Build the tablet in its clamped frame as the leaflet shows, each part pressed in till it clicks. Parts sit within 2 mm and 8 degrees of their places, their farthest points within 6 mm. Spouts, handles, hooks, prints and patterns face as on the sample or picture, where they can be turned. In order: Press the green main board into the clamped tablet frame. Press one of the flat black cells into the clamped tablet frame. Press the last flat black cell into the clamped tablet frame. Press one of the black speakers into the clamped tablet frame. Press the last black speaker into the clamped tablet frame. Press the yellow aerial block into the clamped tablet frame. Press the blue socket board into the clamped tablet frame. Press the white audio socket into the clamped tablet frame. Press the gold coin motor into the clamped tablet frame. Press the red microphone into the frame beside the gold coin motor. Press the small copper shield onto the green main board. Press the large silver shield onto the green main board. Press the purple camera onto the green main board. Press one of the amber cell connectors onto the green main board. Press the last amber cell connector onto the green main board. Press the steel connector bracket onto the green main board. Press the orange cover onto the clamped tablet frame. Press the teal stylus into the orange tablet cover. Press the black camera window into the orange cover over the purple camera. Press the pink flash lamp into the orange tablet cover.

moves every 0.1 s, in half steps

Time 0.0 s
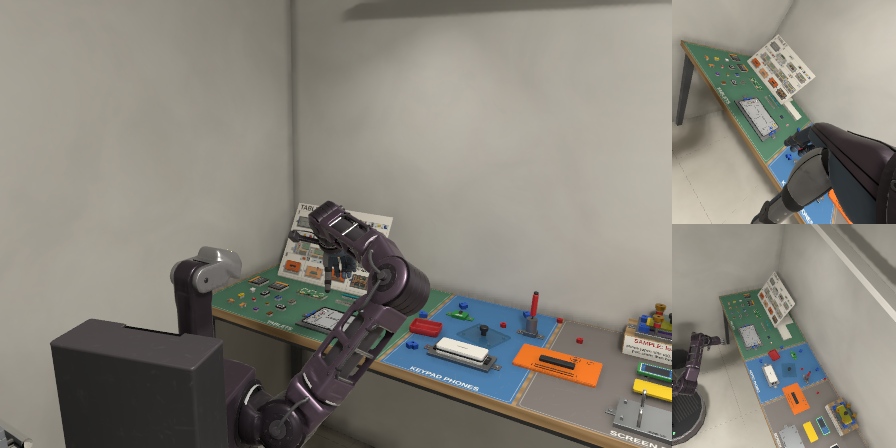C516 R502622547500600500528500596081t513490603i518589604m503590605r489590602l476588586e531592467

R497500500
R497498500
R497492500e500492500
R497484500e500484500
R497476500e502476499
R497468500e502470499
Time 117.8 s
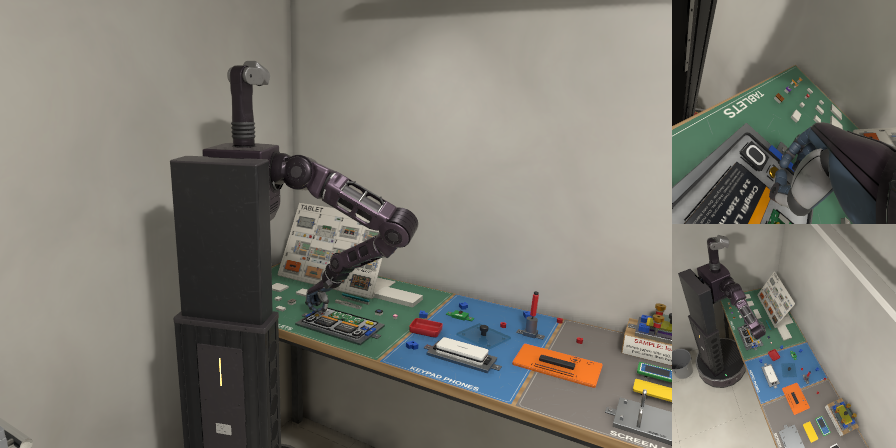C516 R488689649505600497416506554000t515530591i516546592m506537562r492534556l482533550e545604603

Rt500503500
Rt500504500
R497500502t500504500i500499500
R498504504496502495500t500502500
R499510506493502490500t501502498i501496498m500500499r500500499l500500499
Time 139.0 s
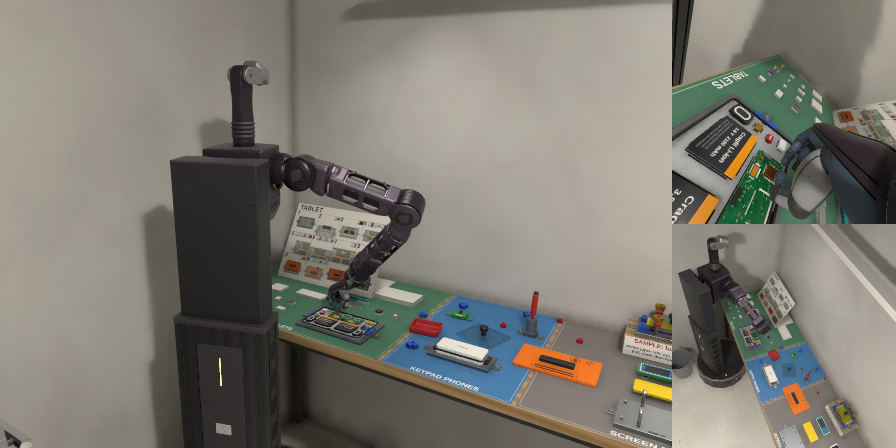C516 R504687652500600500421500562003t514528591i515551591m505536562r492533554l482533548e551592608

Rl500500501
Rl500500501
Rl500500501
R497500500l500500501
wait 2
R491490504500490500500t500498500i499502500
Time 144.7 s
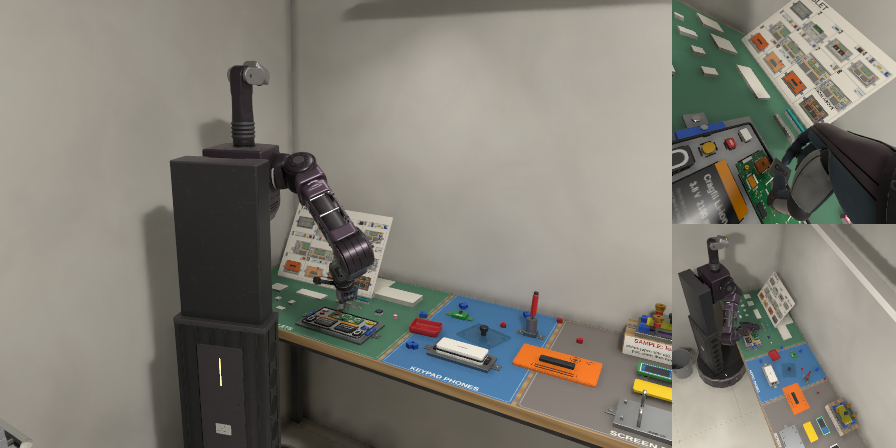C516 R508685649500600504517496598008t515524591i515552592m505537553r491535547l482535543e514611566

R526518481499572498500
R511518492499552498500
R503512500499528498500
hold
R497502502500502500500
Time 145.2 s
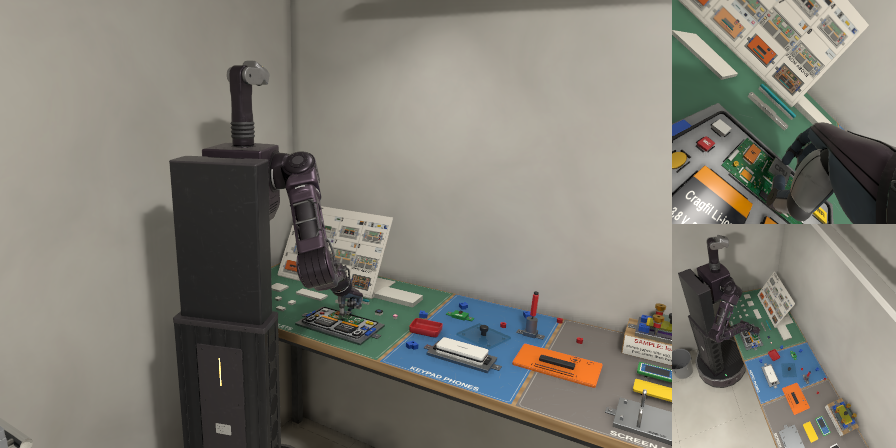C516 R512689646502600503555496584008t515524591i515552592m505537553r491535547l482535543e491620563

hold
hold
hold
hold
R498500504
R499500506
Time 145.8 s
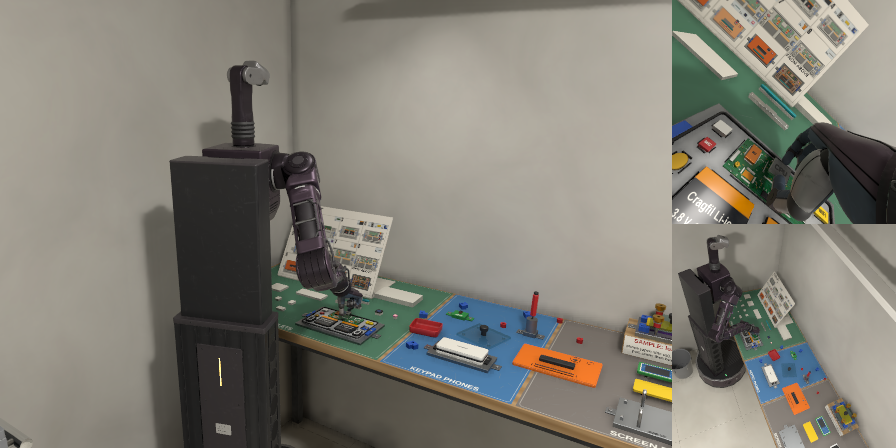C516 R512689646502600503555496584008t515524591i515552592m505537553r491535547l482535543e491620563

hold
hold
hold
R498504501t500508496i502492496r500501500
R498510501500498500500i502491496
R498512501r500501500
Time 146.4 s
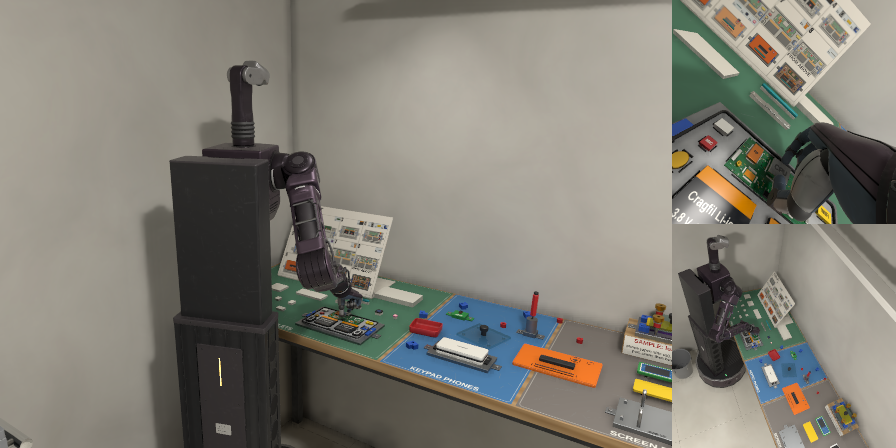C516 R512690646502600503554496584008t514524591i516552592m505537553r491536547l482535543e491620564

R500508503t500506497i501493497
R498504504t500502499i500498499
Rt500499500i499501500
Rt500496500i499503499
R498500501i500504500
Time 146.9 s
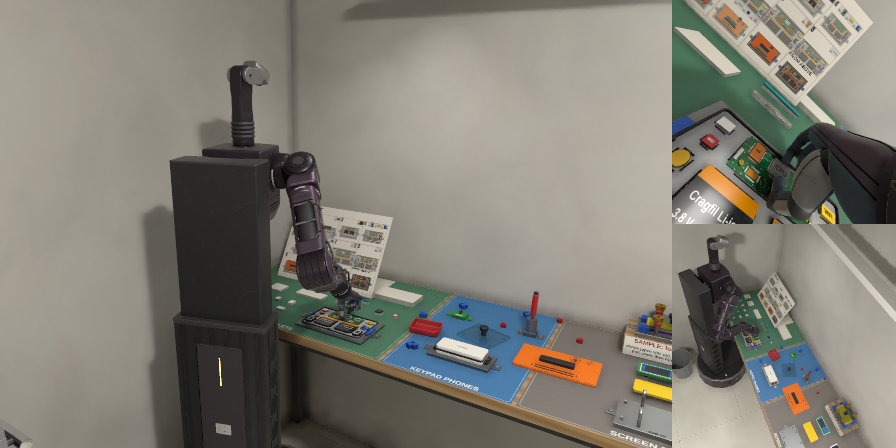C516 R512691647502600503554496584010t514523591i515553592m505537553r491536547l482535543e491621564

Rt500499500i500504500m500499503r500500501l500500502
Rm500499506r500498505l500499503
R497500500m500499506r500499504l501497504
R496498498m500500505l501499504
R497492500497500500500m500500503r500500502l500500503
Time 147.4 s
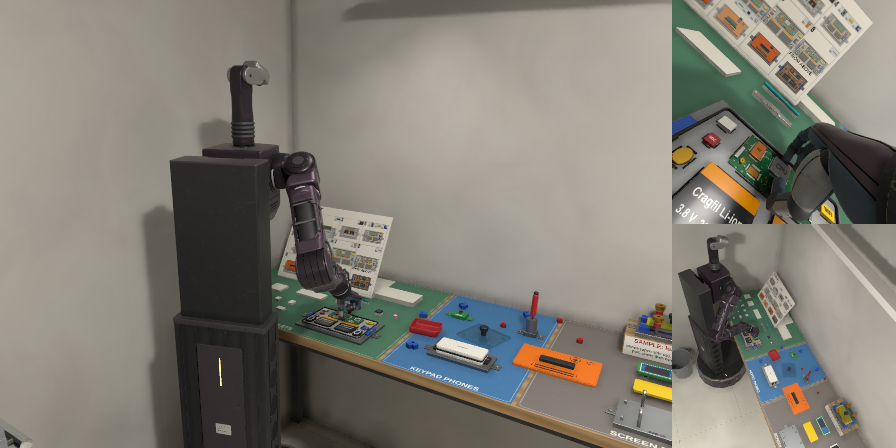C516 R512691646502600503554496584012t514522591i515557592m505536560r491535551l482533547e490621564

R500490503494500502500t501505500i500495500m500501503r500499504l500500503
R504492505484500509500t501503499i500497498m500500501
R505496506476500515500t500504500i500496500m500500501
R504500505481500512500t500500499i500498499
R500500503t500503498i501495498m500500498r500501498l500500498
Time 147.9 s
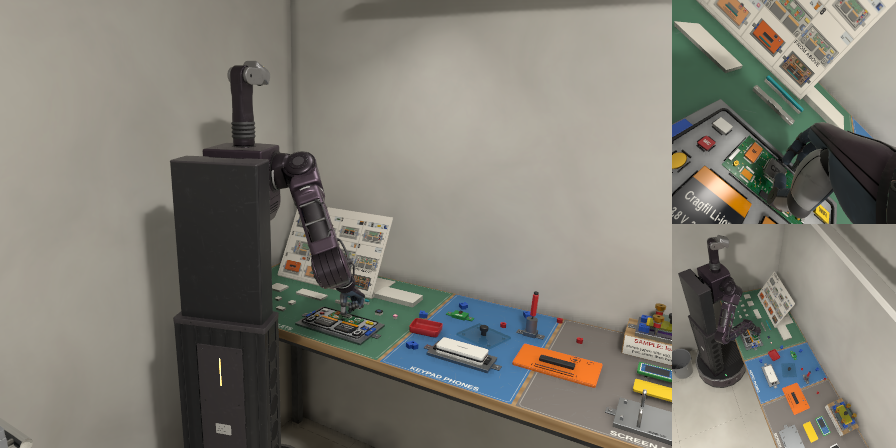C516 R513690646494599490554512583006t514526590i515552591m505536562r492534555l482533550e500621567

R497500500498500501500t500498500i500499500m500501500r500500501l501500500
Rt500502500i500497500m500500499r500500499l501500499
R498500501t500502501i500497501m500500501r500500501l500500501
R500500503t500503501i500496501
Rt500503501i500496501
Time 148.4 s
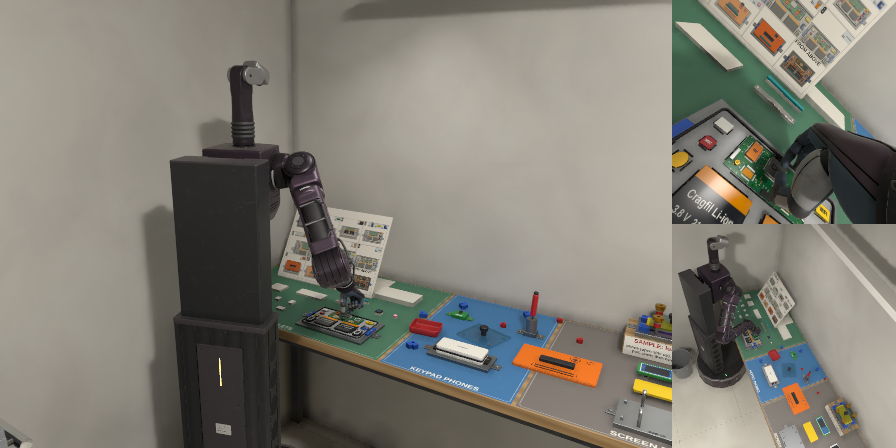C516 R512690646493599490554512583001t515528590i515547592m506536562r492534555l482533550e500621567

Rt500504500i501495500
Rt500504500i501495499
Rt500504500
Rt500504500
Rt500504500i500499500
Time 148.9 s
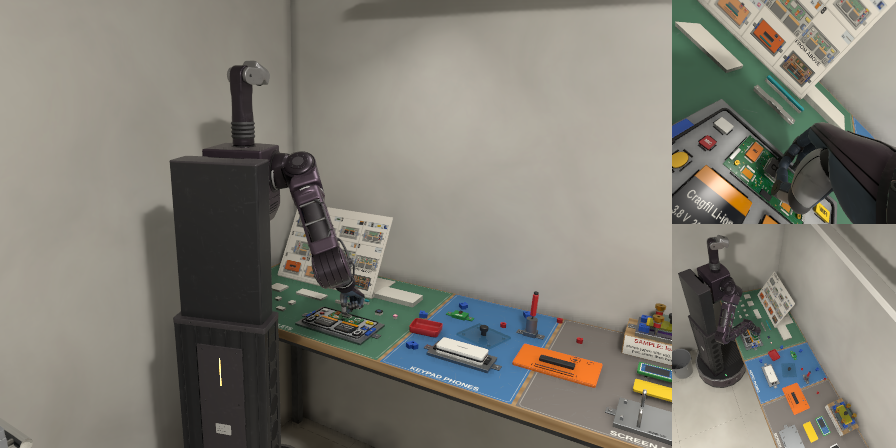C516 R512690646493599490554512583000t514533591i516543592m506536562r492534555l482533550e500621567

Rt500501499
Rt500502498i500496498m500500498r500500499l501500499
R498508501r500500497l501500498
R498514501m500500497
R498516501506500495500t501503499r500500498l500500498
R497516500511500492500m500500498r500501498
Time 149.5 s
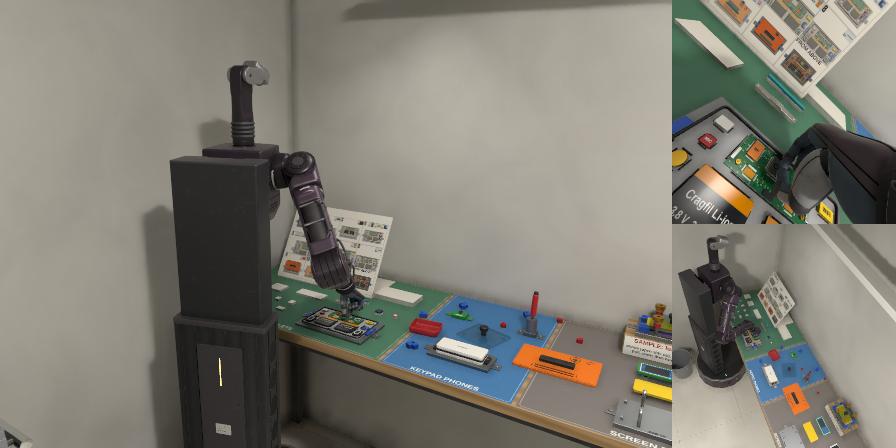C516 R512691646494599491554511584000t514533590i516541591m506536559r492534553l482533548e499621567

R497522500513500490500l500501499
R497526500510500493500t501506498i501496498l500501499
R497526500505500496500t501509497i501493497m500500498r500500498l500501498
R496522501m500500497
R496510501r500500498l500501498
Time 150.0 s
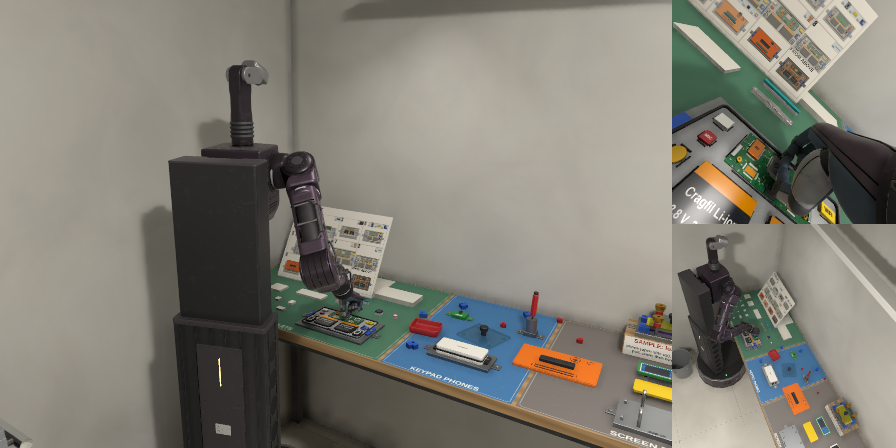C516 R513692646500600501554499584000t515533588i517541589m506537556r492535550l482534545e493621565

R496496501m500500498
R496482501t501505499i500497499m500500501r500500501l501500500
R497472502t500498500i499504500m500500505r500499504l500500502
R498476501t500494500i498510501m500499506r500499503l500499503
R498490501m499500505
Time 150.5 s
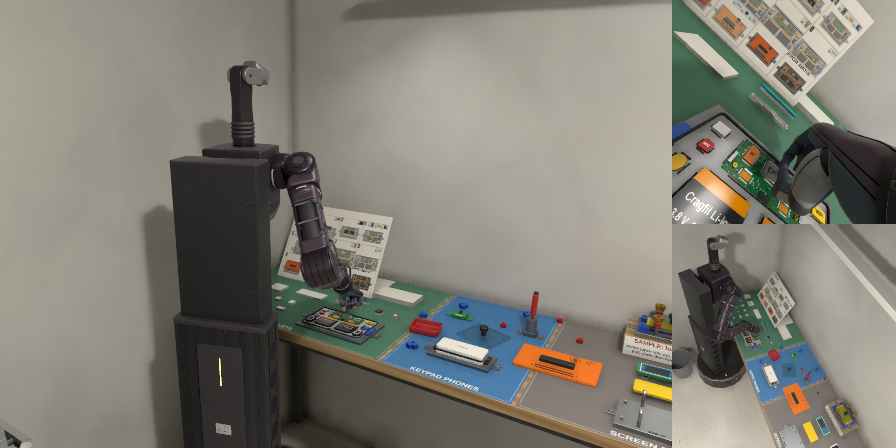C516 R512687646500600500554500584000t514532590i516546591m506536559r492534552l482534546e493619564

Rt500495501i499506501r500500502l500500502
Rl500500501
R497500502500498500500t500495500i499505500m500500501r500500502l500500501
R492494503500488500500t500494501i499506500r500500502l500500501e528486497
R484486505500474500500t500496500
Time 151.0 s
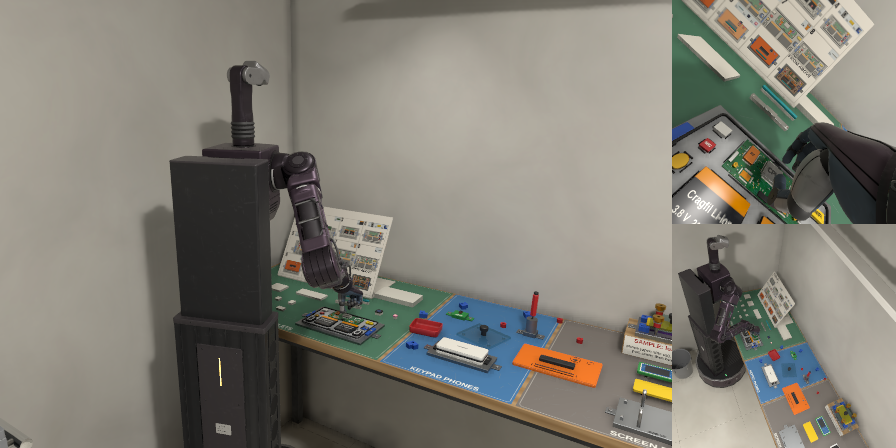C516 R512687646500600500551500586010t514524591i514555592m505536562r492534555l482534548e495618563

R464484509500454500500l501499502
R445486514500436500500
R424490519500422500500l500499501
R411494522501416502500
R407498522501418502500
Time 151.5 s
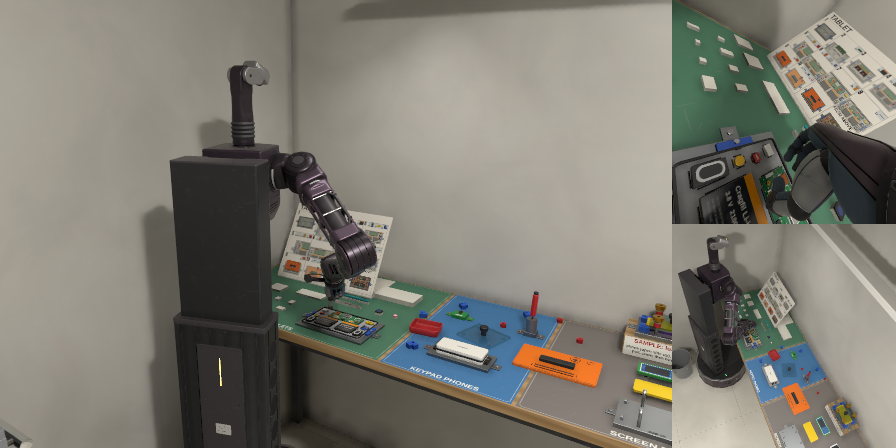C516 R499684649501600500502500600012t514522591i514557592m505536562r492534555l482533550e518611569

R406498521501420502500
R406500521501426502500
R407502520500434503500
R406504521500446503500
R407504522501454502500
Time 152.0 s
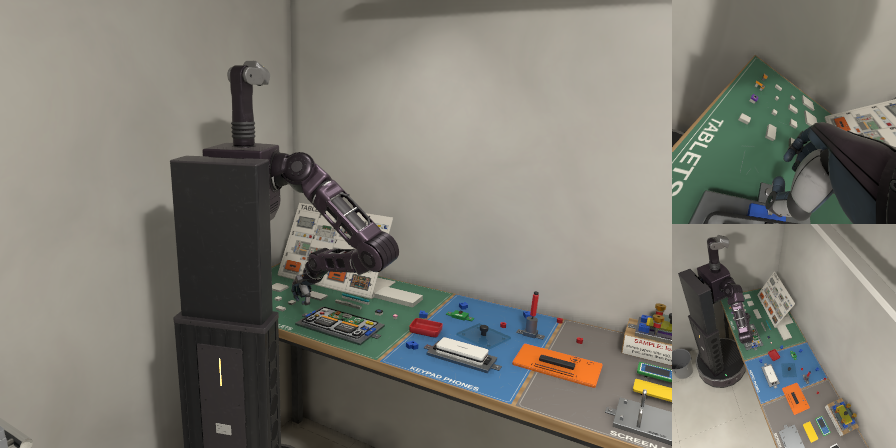C516 R472684655499600502437498578013t514522591i514557592m505536562r492534555l482533550e530619591

R404504522501464502500
R404506522500472503500
R404508522500478503500
R408510521501482502500
R419512518501484502500
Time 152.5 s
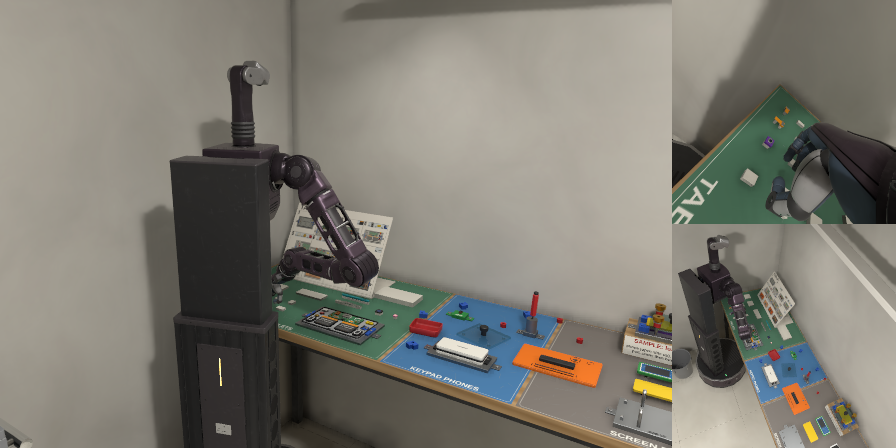C516 R447686661498600502419497559013t514522591i514557592m505536562r492534555l482533550e517635604

R430514517501486502500
R454516512
R475516506
R488510501
hold
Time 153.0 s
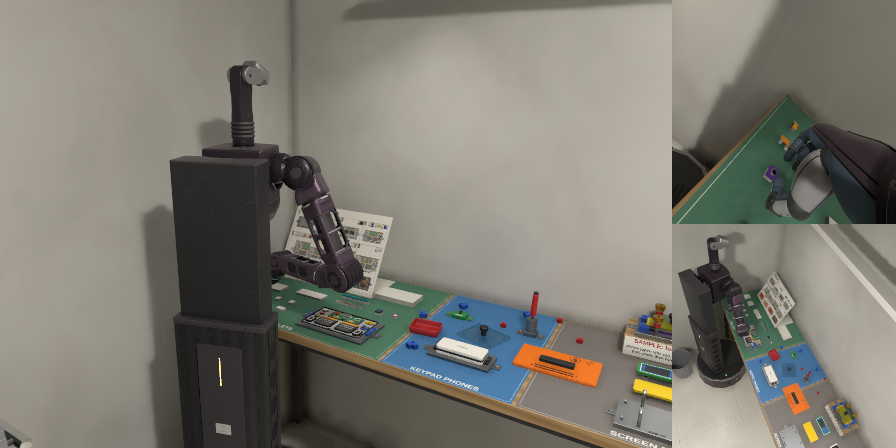C516 R436689663497600502416496554013t514522591i514557592m505536562r492534555l482533550e509641608

R498500501
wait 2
R498508501
R498514501
R498516501
R498512501t501505500i501494500
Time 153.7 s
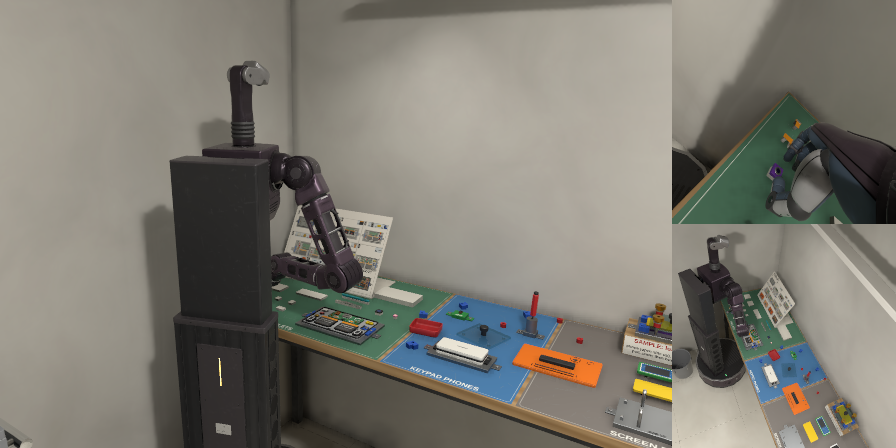C516 R436692663497600502416496554013t514522591i514557592m505536562r492534555l482533550e508641609

R498508501
R498506501t500504500i501494500
Ri501494500
Ri500494500
Rt500497499i500499499
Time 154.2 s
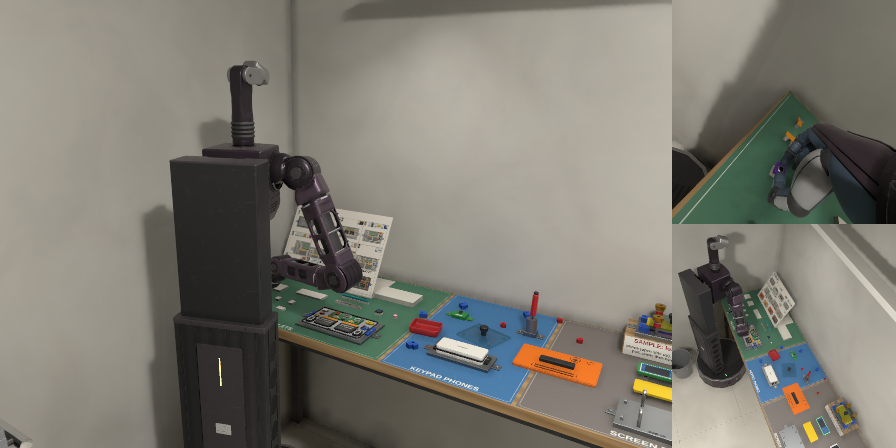C516 R436693663497600502416496554004t515526591i515549593m505536562r492534555l482533550e508641609

Rt500501498i500498497m500500499r500500499l501500499
Rt501503498i501497497m500500498r500500498l501500498
Ri501496498m500500497r500500497
Rt500504499m500500497l500500498
Ri501495498m500500497r500500498l500500498
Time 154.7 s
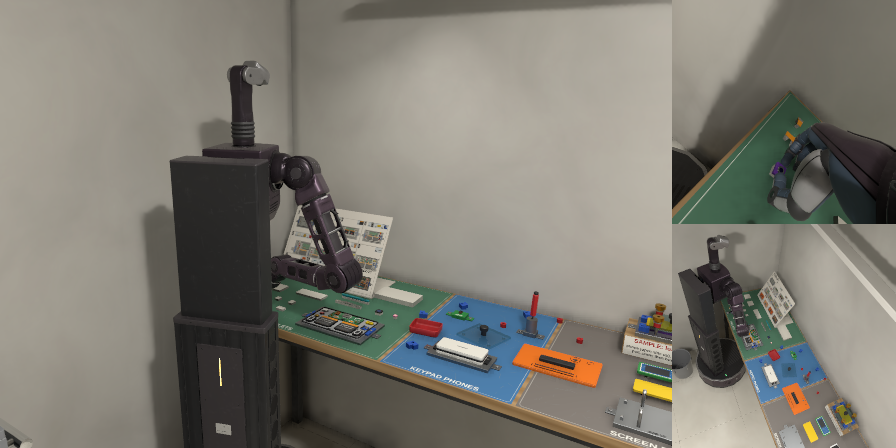C516 R436693663497600502416496554004t515526590i516549591m505536559r492534553l482533548e508641609

R499502498t500505498i501494497m500500497r500500498
Rr500500498l501501498
Rm500500497r500500498
hold
R502496499500496500500t501505498i501493497m500500498r500500498l500500498
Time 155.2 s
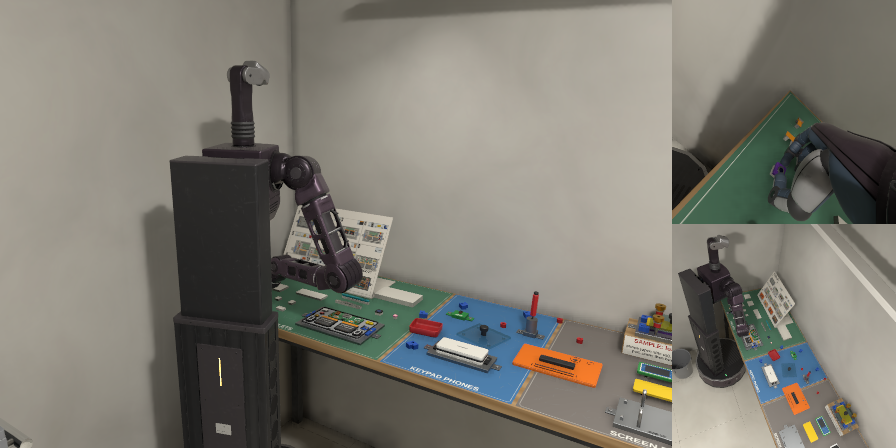C516 R436693663497600502416496554004t515526590i516549591m505536555r492534550l483534545e508641608

R506484498500492500500
R525474496500486500500m500501499r500501498
R550472490500482500500
R577474482498480501500
R600478477498480501500
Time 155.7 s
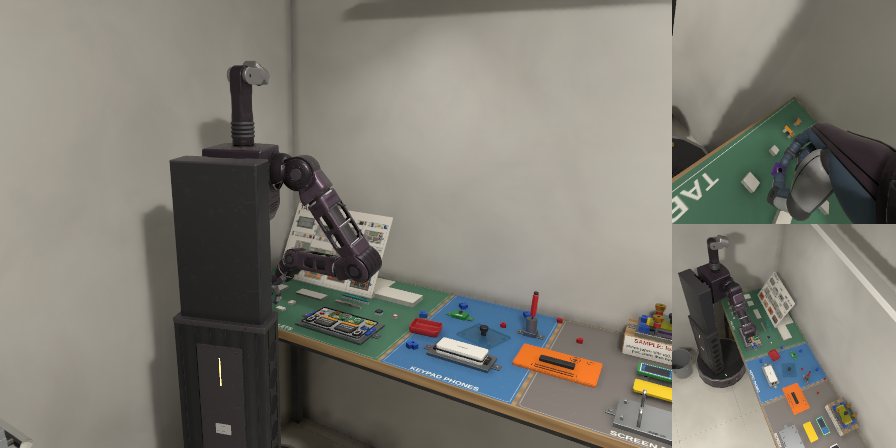C516 R446687660496600502410496542004t515526590i516548592m505537553r492534548l482533544e522634611

R614484475500484500500
R617488472500486500500m500501499r499501499l500501499
R614492472
R615496474499496498500
R612498473499500498500
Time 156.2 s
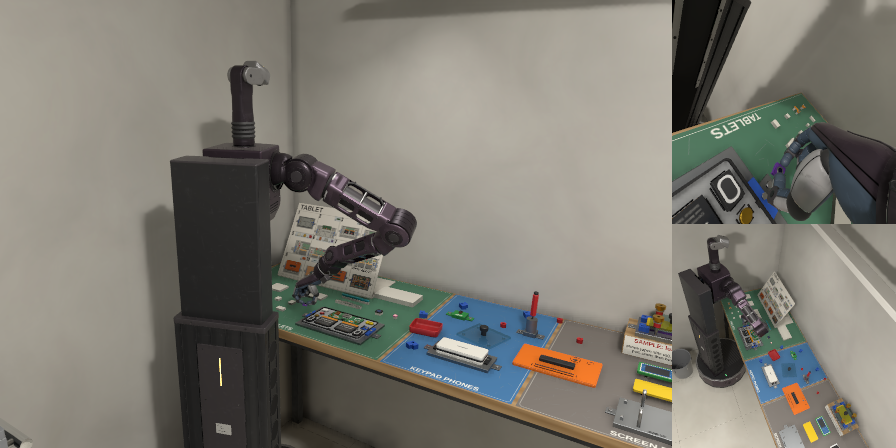C516 R481684652496600502406496533005t515526590i516548592m505538553r491535547l482534543e546607611

R606500475498506501500
R599502476498510501500
R598504477499514498500e513444478
R593506478499516498500e505460466
R588508477500516500500e501470472
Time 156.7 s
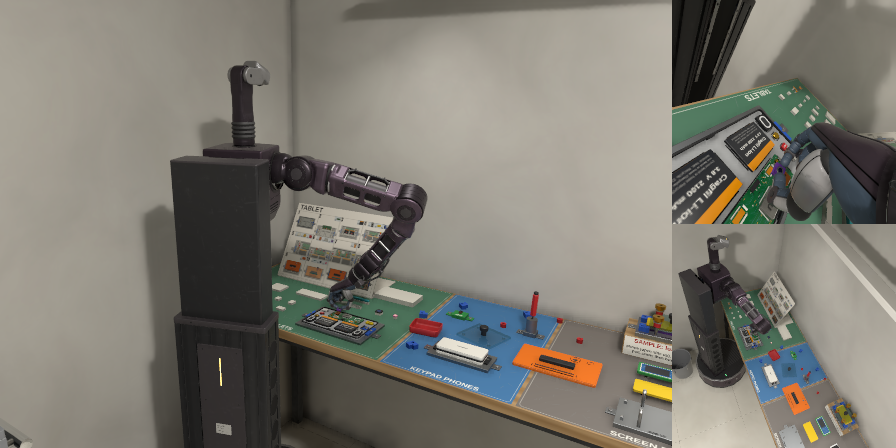C516 R508685645496600501410496543005t515526590i516548592m505538553r491535547l482534543e552588606

R581512482500518500500
R563516488502518499500
R540516493502516499500
R515512496500510500500
hold
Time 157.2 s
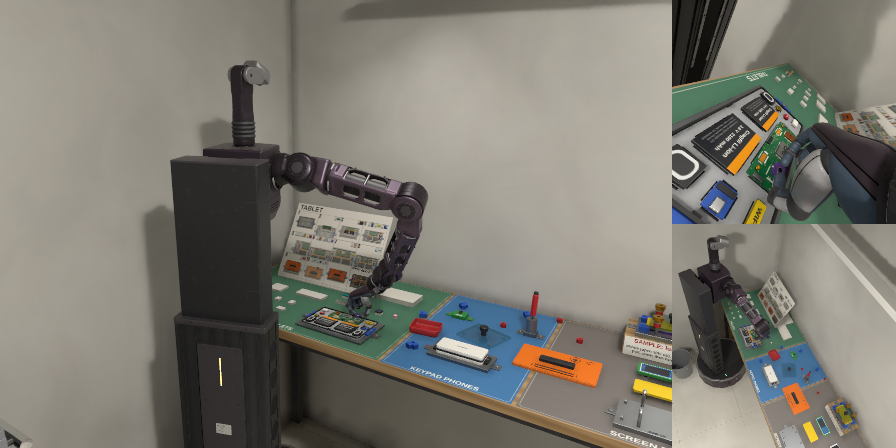C516 R520688642496600502416496554005t515526590i516548592m505538553r491535547l482534543e551586603

R498500501500502500500
hold
R498500501
Rt500506497r500501500l500501500
R497504502500502500500t500508496i501492495e496510491
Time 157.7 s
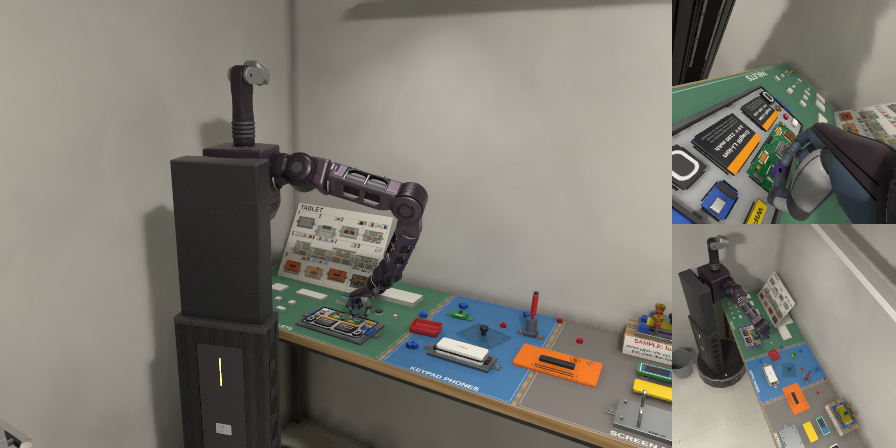C516 R520689642496600502417496555005t515526590i516548592m505538553r491536547l482535543e551586603

R497510502500506500500t500509496e493516488
R497512500500508500500e493516488
R497510502t500508496i501492496e493514488
Rt501504498i501496498
Rt500499500i500501500
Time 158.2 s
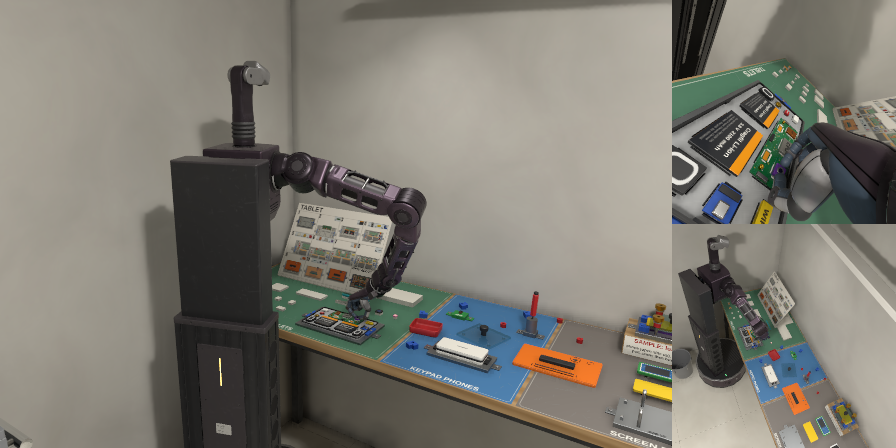C516 R520691642496600503419495558005t515526590i515548592m505538553r491536547l482535543e550590600

R498500501t500497500i500503500
Rt500496500i500504500
Rt500499500i499505500m500499503r500500501l500499501
Rt500501500m500500505r500500503l500498504
R500500500t500502500m500500505r500499503l500499503
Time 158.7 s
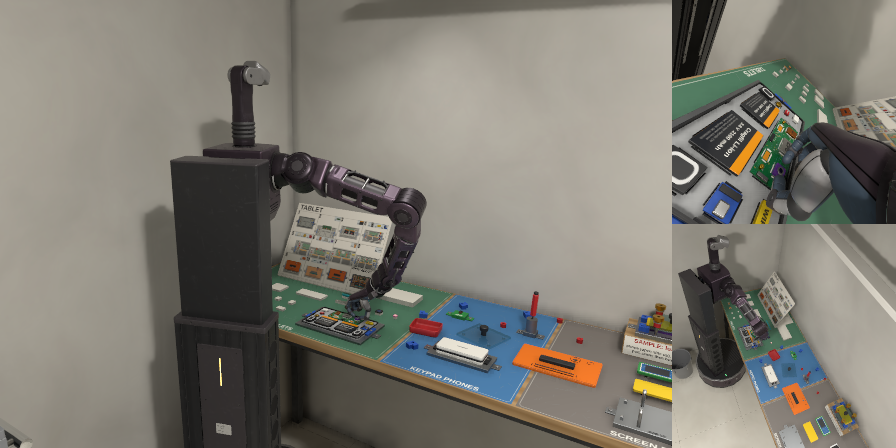C516 R520691642496600503419495558010t515524590i515554592m505538556r491536549l481534545e550590600

Rm500500505r500498505l501499504
R500494500499500498500m500499504r500499503l501499503
R500488500496500495500t500502500i500498500m500499504r500499504l501499503
R497486502493500490500t500505500i501495500l500500502
R497488502489498486500t500504500
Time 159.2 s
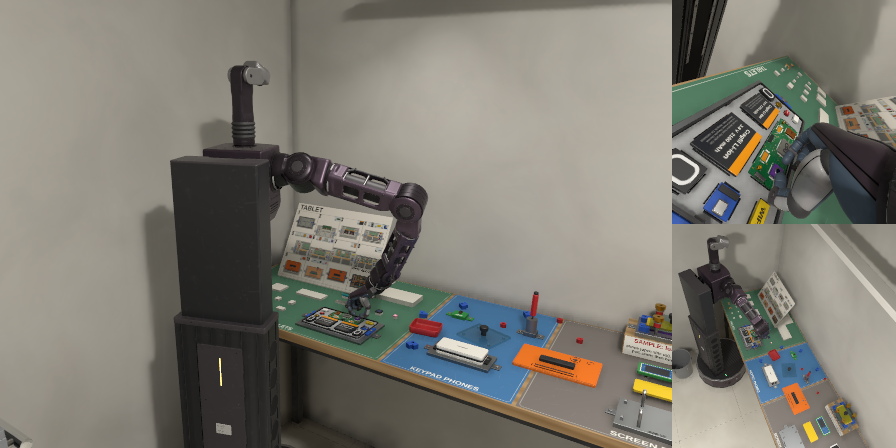C516 R520689642501600499419502558004t515527590i515551592m505536562r492534555l482533550e551587602

R498490504492500489500t500503500i501495500r500500501
Ri500495500
Rt500502500i500495500
Rt500503500i501495499
Rt500504500
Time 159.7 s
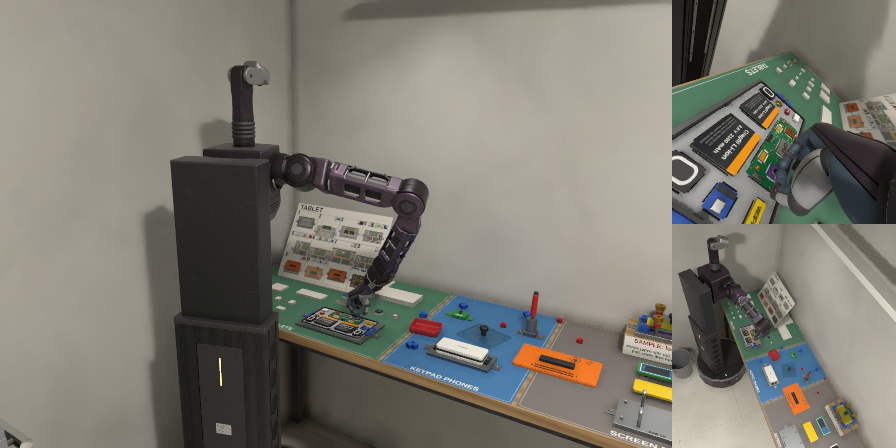C516 R520688642505600496419506558000t515531591i516544592m505536562r492534555l482533550e552584605

R496504501498496494500t500504500
R496508501494492489500t500504500i500499500
R495506504494492492500t500502499i499500500
Rt500502498i500497498m500500499r500500499
R497506500499500498500m500500498r500500498l500500498
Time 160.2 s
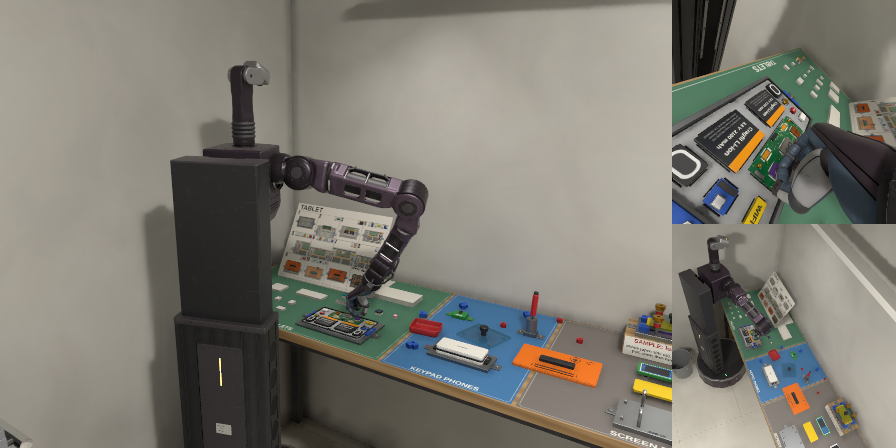C516 R520689642510599493417512554000t514534590i516543591m505536562r492534555l482533550e552585606

R498512501i501497499m500500497r500500497
R498516501502500503500m500500497l501500498
R498516501507500510500r500501498l501501498
R499520498508500514500t501506498i500495498m500500498
R502524499508500514500t501509497i501494497m500500497r500500498l500500498
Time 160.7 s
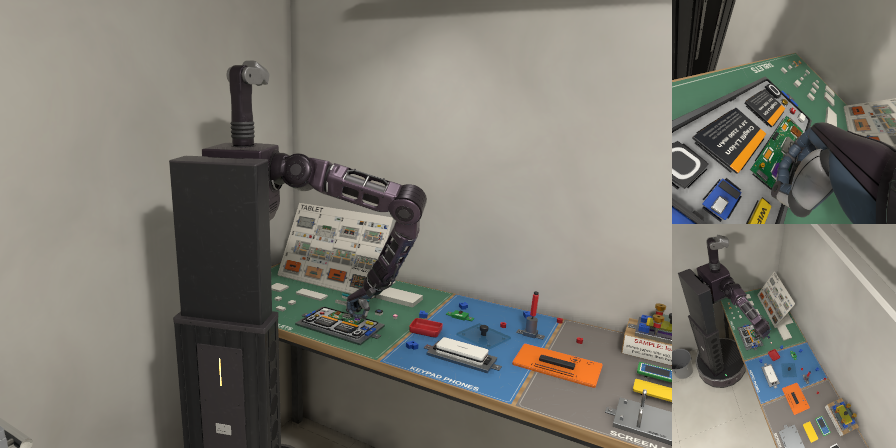C516 R520691642503600498416503555000t514532588i517541589m505537558r492535552l482534547e551588604

R502524499506500508500i501494498r500500498l500500498
Rm500500497r500500498
R500514500r500500498l500500498
R500502500500500500500l500500499
R500486500t501507499i500496499
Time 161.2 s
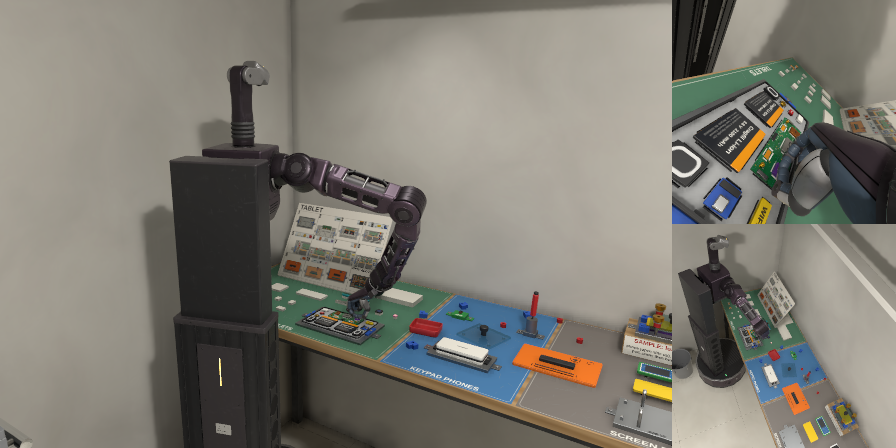C516 R520691642500600500416500555000t514533589i516542590m505537554r492534549l482534544e551589602

R498474501t501501500i500503501m500500504r500500503l500499503
R496474501t501495501i499509501m500500507
Rt500493501i498509501r500500506
Ri499506501m500500504l500500501
Rt500497500l500500501
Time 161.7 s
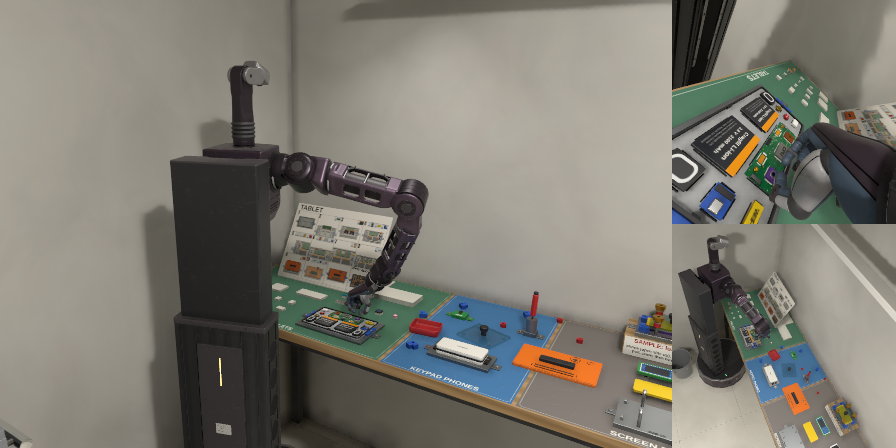C516 R520687642500600500416500555004t514527590i515551592m505536561r492534555l482533547e552584603

Rt500498500i500502500l500500501
R492494503500496500500t500495500i499506500m500500501l501500501
R482486506500492500500l501500501
R461484512500488500500t500496500l500500501
R437488520500484500500l500500502
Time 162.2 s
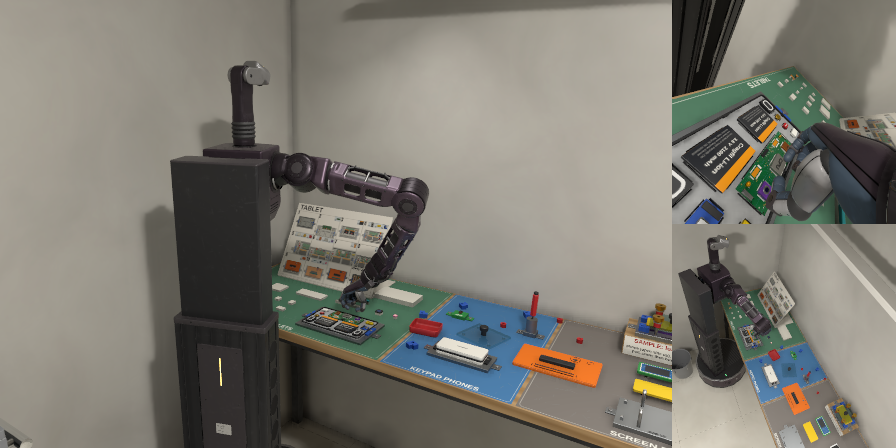C516 R516685643500600500413500550012t514523590i514557592m505536563r492534555l482533549e552584604

R419490526500484500500
R408492531500484503500
R402496533500484503500
R392498533500486500500
R388500534500488500500
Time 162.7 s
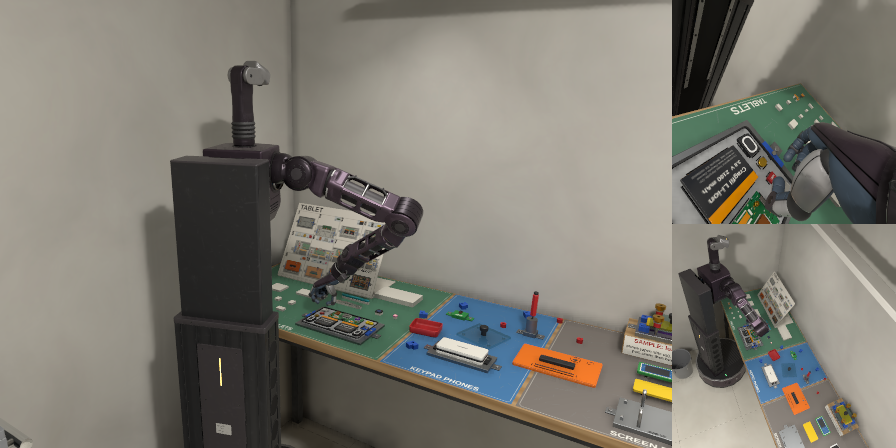C516 R489683651499600500407499536013t514522590i514557592m505536563r492534555l482533550e549598606

R383502538501492502500
R384502539
R383504538
R382504536501504502500
R382506536501508502500
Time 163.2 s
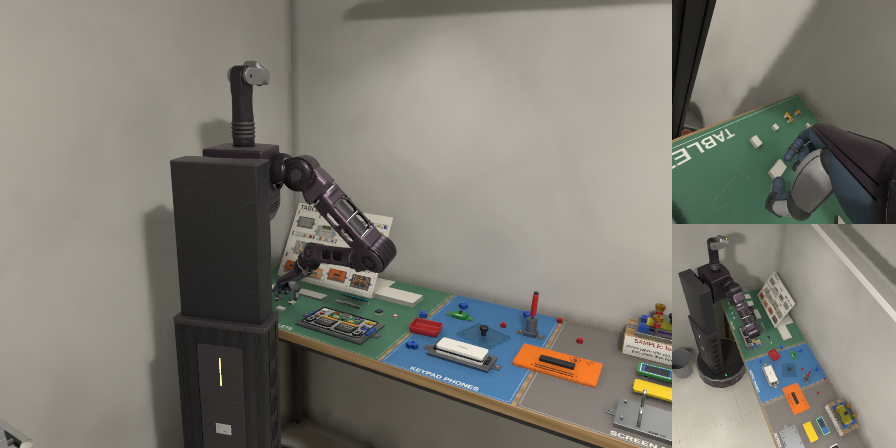C516 R458684662497600501406497535013t514522590i514557592m505536563r492534555l482533550e532626611

R386508535501512502500
R386508535501516502500
R390510533501518502500
R400514530501518502500
R420514523501516502500
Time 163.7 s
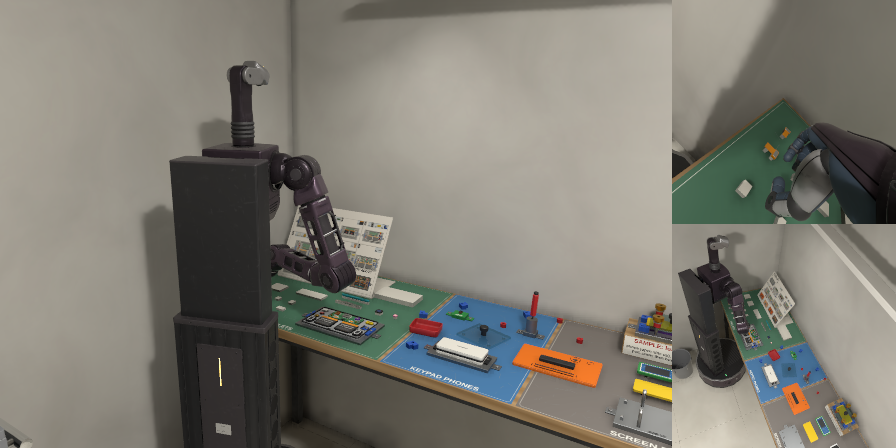C516 R430687671496600502413496548013t514522590i514557592m505536563r492534555l482533550e504644615

R445516516501514502500
R470514510502512499500
R488508504
hold
hold
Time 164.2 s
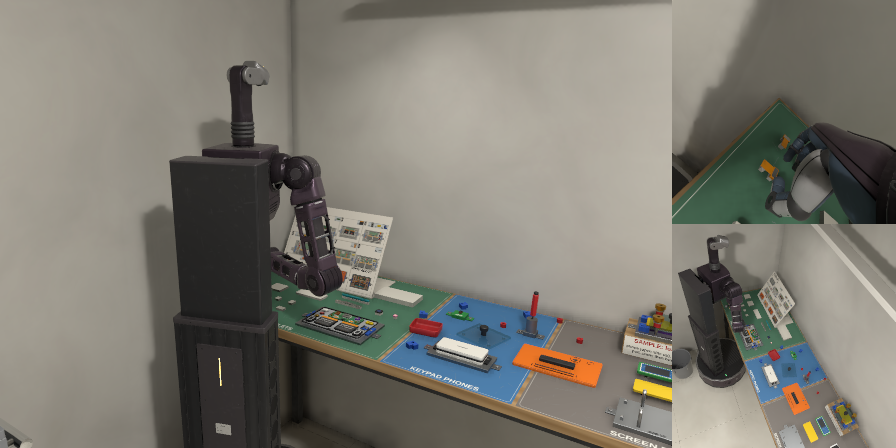C516 R425690672497600503416496554013t514522590i514557592m505536563r492534555l482533550e494646614

R498508501500502500500
R497516502
R497516502500502500500
R498514501t500505500i501495500
R498510501
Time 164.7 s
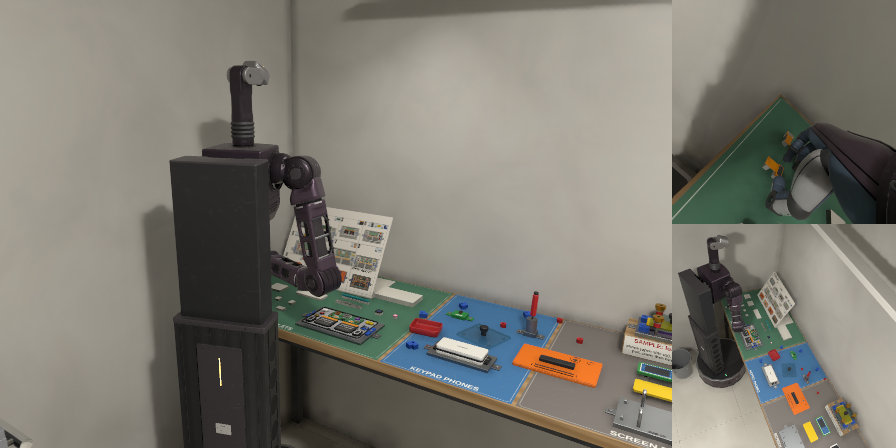C516 R424693673497600503417496555009t514524590i515555592m505536563r492534555l482533550e493646614

Ri501495500
R498502501i500495500
Rt500501500i500495500
Rt500502500i500495500
Rt500499499i500499499
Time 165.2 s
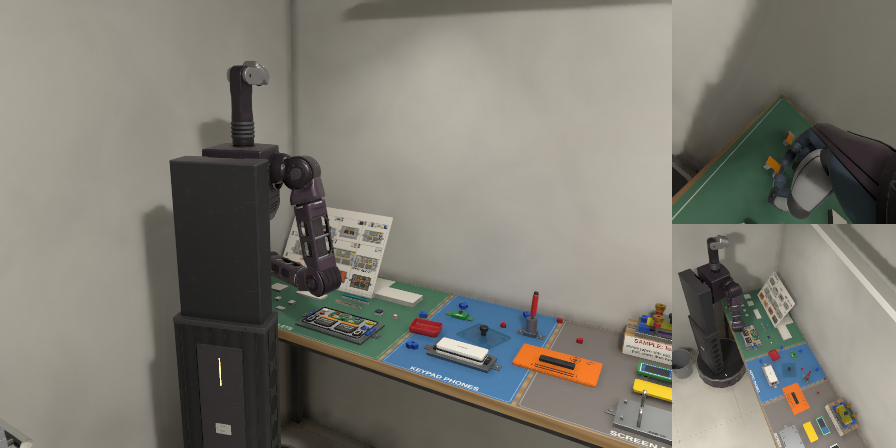C516 R424693673497600503417496555004t514526591i515549593m505536563r492534555l482533550e493646614

R500500500t501502498i501497497m500500498r500500499l500500498
R503490498500496500500m500500497r500500497
R514480495500490500500t501504499i501496499l501500498
R536474488500486500500t500505499i500496499m500500497r500500498l501500498
R560472480498484501500t500506498i501495498r500500498
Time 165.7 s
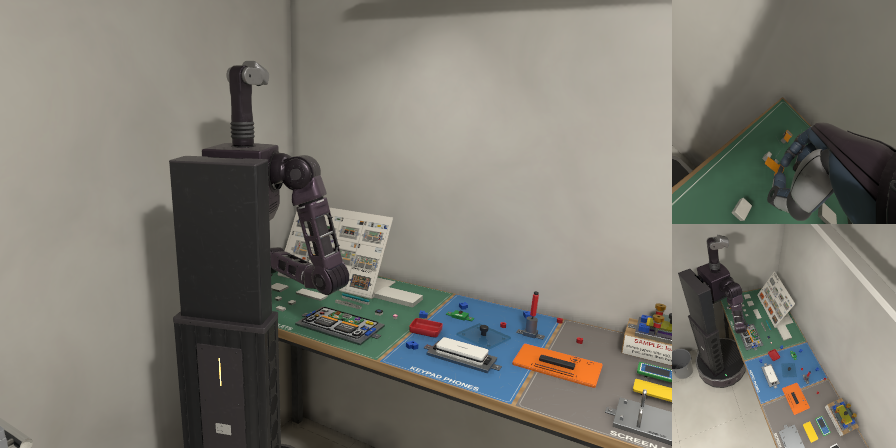C516 R430689671497600503413496549004t515526590i515548592m505536559r492534552l483533547e499645615

R584476469498482501500t500507497i501494497m500500497r500500498l500500498
R601482464500480500500r500500498l500500498
R608486461500482500500m500500497r500500498
R610490460500486500500r500500498l500501498
R608494461500490500500
